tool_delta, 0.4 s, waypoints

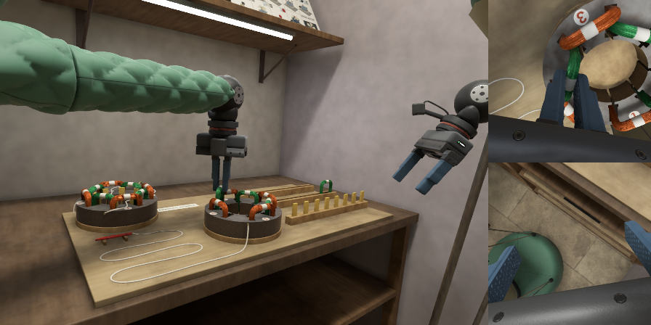R 367 120 636, -54 84 5, 10 0 99, 110. L -46 166 688, 0 100 0, 99 0 -15, 11. Base. Camera 1115, 1 15 99, 100 -6 0

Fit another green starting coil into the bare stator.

R500500500500500500500 L500500519500500500489 B500500500
